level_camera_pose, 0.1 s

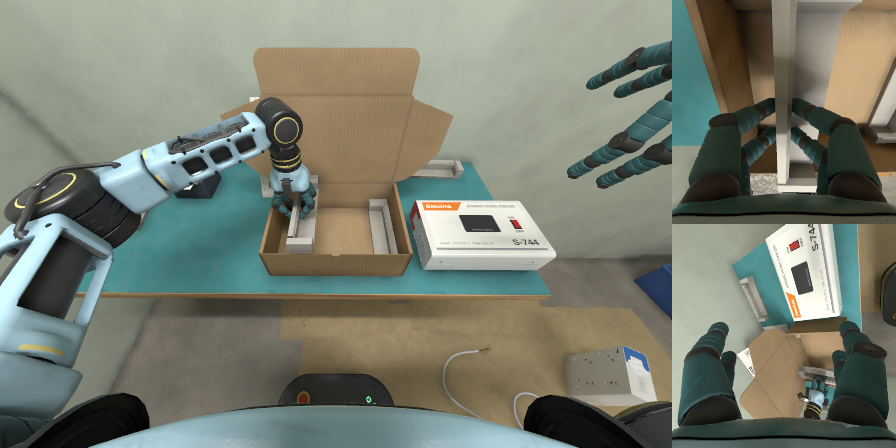R 341 146 273, 0 87 50, -35 47 -81, 112, tips 19 -66 131, 19 66 131, -19 66 131, -19 -66 131. L -99 418 382, 1 100 -2, 100 -1 -1, 9, tips 19 13 130, 19 -13 130, -19 -13 131, -19 13 130. Base. Head 0 51. Camera 546, 0 78 62, 100 0 0
R585536318500587550465547419112t500500500i500500500m500500500r500500500 L475604345501600498600499499009t500500500i500500500m500500500r500500500 B500500500 E500500

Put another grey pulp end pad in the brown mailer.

L475616345501600499600499499000t500487494i500522489m500524488r500477488
